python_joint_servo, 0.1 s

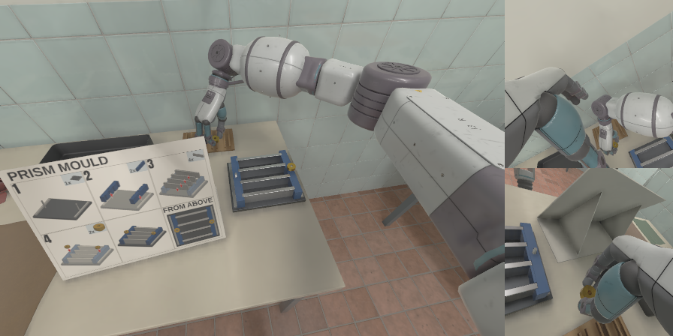R joints 108 22 -87 67 121 -86 -89, 760 7 119, 0 0 -100, -68 74 0, 19, tips 22 36 153, 29 77 154, 6 74 154. L joints 130 16 -59 96 69 -115 69, 664 -72 588, 0 0 -100, -100 0 0, 119, tips 22 14 152, 30 -130 154, 6 -130 154. Torso joints 459. Base. Head -11 49. Camera 203 -16 574, 65 -13 -75, -20 -98 0
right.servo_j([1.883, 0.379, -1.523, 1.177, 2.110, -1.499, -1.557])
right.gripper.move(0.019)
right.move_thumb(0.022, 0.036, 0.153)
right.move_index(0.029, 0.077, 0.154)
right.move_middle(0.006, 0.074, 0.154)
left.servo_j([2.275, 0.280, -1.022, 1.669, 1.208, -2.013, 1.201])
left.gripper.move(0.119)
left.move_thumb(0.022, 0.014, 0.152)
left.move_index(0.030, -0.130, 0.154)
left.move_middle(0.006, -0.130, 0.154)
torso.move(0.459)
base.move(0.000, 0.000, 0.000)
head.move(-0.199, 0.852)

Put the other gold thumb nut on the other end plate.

right.servo_j([1.885, 0.372, -1.535, 1.192, 2.108, -1.575, -1.656])
right.gripper.move(0.004)
right.move_thumb(0.025, 0.062, 0.145)
right.move_index(0.030, 0.058, 0.148)
right.move_middle(0.007, 0.067, 0.151)
left.servo_j([2.272, 0.281, -1.023, 1.671, 1.208, -2.012, 1.203])
torso.move(0.460)
head.move(-0.198, 0.853)
